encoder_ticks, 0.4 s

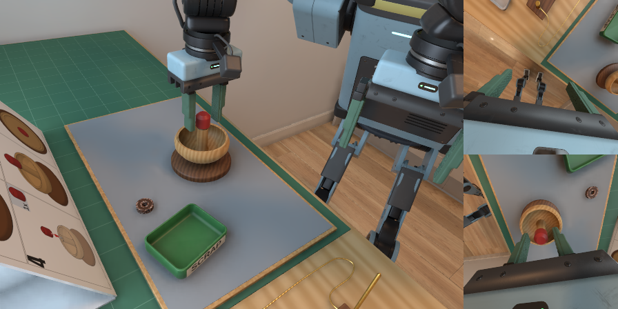R joints -13 135 38 105 118 -70 150, 501 -307 111, 0 0 -100, 94 -35 0, 46. L joints 136 9 -87 82 -75 97 -106, 502 -10 176, 0 0 -100, 0 -100 0, 110. Torso joints 366. Base. Camera 908 -41 426, -70 -35 -63, -51 86 9
1901,3582,2482,3241,3391,1252,3756,46,3595,2150,1054,2981,1195,3153,846,110,366,0,0,2048

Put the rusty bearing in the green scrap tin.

1923,3606,2507,3169,3441,1188,3711,46,3594,2150,1054,2978,1194,3153,844,110,366,0,0,2048
